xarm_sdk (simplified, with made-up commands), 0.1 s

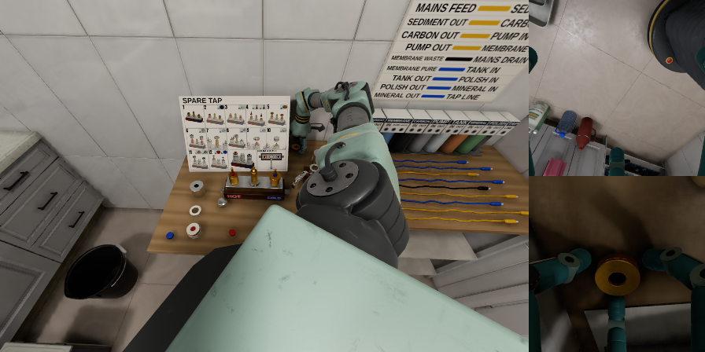R 315 -741 16, 3 -1 -100, 7 100 -1, 54, tips 0 -35 146, 30 18 147, -30 17 146. L 344 384 338, 0 0 -100, 0 -100 0, 142, tips 0 82 147, 71 -41 147, -71 -41 147. Base. Head -57 50. Camera 65 -65 651, 34 -54 -77, -84 -54 0
right.set_servo_cartesian([315.4, -741.0, 16.0, -179.7, 1.9, 175.7])
right.set_gripper_position(321)
right.move_thumb(0.0, -34.8, 146.4)
right.move_index(29.8, 17.5, 146.6)
right.move_middle(-30.5, 17.1, 146.4)
left.set_servo_cartesian([344.0, 384.1, 337.7, -180.0, 0.1, 0.0])
left.set_gripper_position(850)
left.move_thumb(0.0, 82.0, 146.6)
left.move_index(71.1, -41.1, 146.5)
left.move_middle(-71.1, -41.0, 146.5)
base.move(0.0, 0.0, 0.0)
head.move(-57.4, 50.5)

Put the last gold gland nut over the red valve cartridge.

right.set_servo_cartesian([316.0, -741.0, 14.6, -179.6, 1.9, 175.8])
right.set_gripper_position(265)
right.move_thumb(0.0, -30.4, 146.4)
right.move_index(26.0, 14.7, 146.7)
right.move_middle(-26.5, 15.2, 146.4)
left.set_servo_cartesian([344.1, 383.9, 337.8, -180.0, 0.2, 0.0])
base.move(-0.1, -0.1, 0.0)
